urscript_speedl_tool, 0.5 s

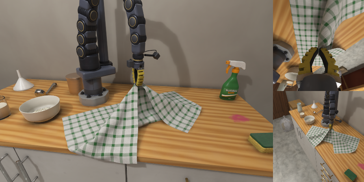R 6 224 562, -1 100 0, 44 0 -90, 2. Camera 1297, 0 43 90, 100 0 0

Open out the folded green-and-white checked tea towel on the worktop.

speedl(in_tool([0.006, -0.152, 0.173, 0.30, -0.29, 0.00]), a=5)
rq_move(240)
